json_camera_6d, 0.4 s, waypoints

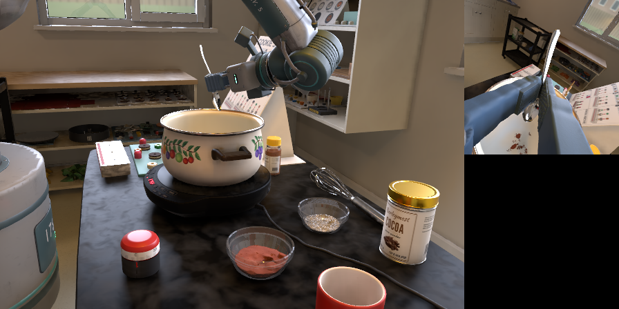R -38 -150 823, -69 1 72, 68 -32 65, 3. Base. Camera 397, 2 -95 -32
{"arm": {"position": [-0.038, -0.150, 0.823], "rotation": [-0.240, -0.947, -0.215, 0.684, -0.322, 0.654], "gripper": 0.003}, "base": [0.000, 0.000, 0.000]}

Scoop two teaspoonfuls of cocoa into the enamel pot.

{"arm": {"position": [-0.028, -0.127, 0.769], "rotation": [-0.440, -0.873, -0.209, 0.466, -0.422, 0.778], "gripper": 0.000}, "base": [0.000, 0.000, 0.001]}
